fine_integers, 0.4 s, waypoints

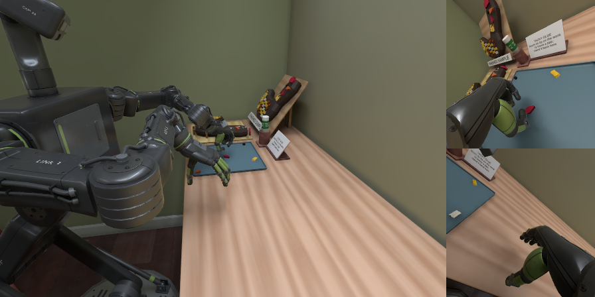R 400 70 87, -1 0 -100, 98 20 -1, 88, tips 15 -5 124, 21 98 125, 4 98 126, -12 99 122, -28 99 105. L 418 388 43, 6 11 -99, -53 -84 -13, 11, tips 18 -29 106, 18 -66 108, 6 -44 74, -10 -40 66, -21 -39 60. Base. Camera 538 -524 461, -13 90 -41, 99 13 -4
40040,7040,8699,-19866,-24285,83,8818,1484,-476,12424,2094,9837,12540,405,9847,12580,-1243,9887,12166,-2825,9918,10509,41762,38834,4304,-28960,8374,-383,1099,1760,-2860,10598,1796,-6557,10796,599,-4360,7396,-987,-4012,6621,-2147,-3886,5983,0,0,0

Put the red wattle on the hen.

40026,7025,8708,-19866,-24283,89,8816,1493,-505,12419,2087,9796,12523,405,9924,12528,-1247,9868,12168,-2817,10006,10500,41342,38905,-342,-29144,8144,-457,1124,1736,-2887,10638,1712,-6529,10720,573,-4387,7376,-995,-4034,6543,-2163,-3885,5952,-1,-6,0
